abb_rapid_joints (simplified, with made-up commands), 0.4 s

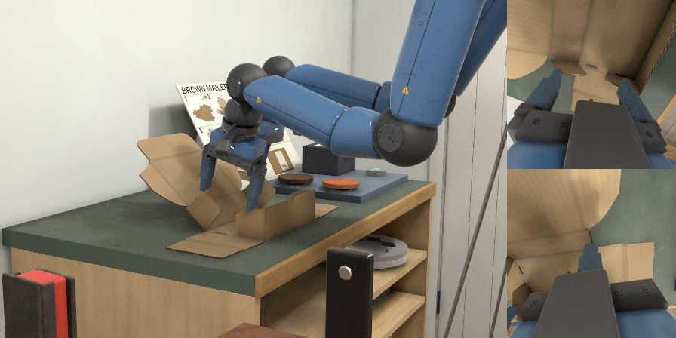R joints -13 22 82 -3 -90 13, 609 -106 90, 25 0 -97, 0 -100 0, 0. L joints -9 9 99 7 -90 -78, 542 111 87, 28 -17 -94, -96 -6 -28, 93. Torso joints 801. Base. Camera -188 1291 371, 49 -86 -17, -87 -50 1
T_ROB_R: MoveAbsJ [-13.0,21.9,82.4,-3.0,-90.0,12.7], v10, fine, tool0;
T_ROB_R: g_MoveTo 0.0;
T_ROB_L: MoveAbsJ [-9.4,9.0,99.2,7.0,-90.3,-77.7], v10, fine, tool0;
T_ROB_L: g_MoveTo 93.2;
Set_torso [801.2];
Set_base [0.0,0.0,0.0];

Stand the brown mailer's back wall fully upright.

T_ROB_R: MoveAbsJ [-14.1,16.8,88.5,-3.2,-91.6,13.8], v100, fine, tool0;
T_ROB_L: MoveAbsJ [-9.3,8.5,98.3,7.2,-89.8,-78.1], v30, fine, tool0;
T_ROB_L: g_MoveTo 70.8;
Set_torso [800.4];
Set_base [-0.2,0.0,0.0];
